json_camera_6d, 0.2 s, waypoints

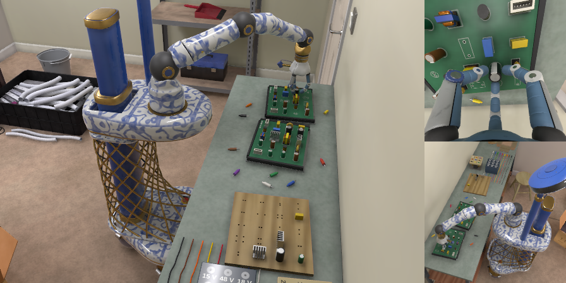R 393 -240 1767, 0 80 60, 74 -40 54, 29, tips 0 -22 146, 20 11 147, -20 11 147. Base. Camera 940, 0 -79 -61
{"arm": {"position": [0.393, -0.240, 1.767], "rotation": [-0.670, -0.443, 0.596, 0.742, -0.400, 0.537], "gripper": 0.029, "thumb": [0.000, -0.022, 0.146], "index": [0.020, 0.011, 0.147], "middle": [-0.020, 0.011, 0.147]}, "base": [0.000, 0.000, 0.000]}

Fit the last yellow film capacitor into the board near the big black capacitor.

{"arm": {"position": [0.393, -0.245, 1.763], "rotation": [-0.670, -0.443, 0.596, 0.742, -0.400, 0.537], "gripper": 0.029, "thumb": [0.000, -0.023, 0.146], "index": [0.020, 0.011, 0.147], "middle": [-0.020, 0.012, 0.147]}, "base": [0.000, 0.000, 0.000]}
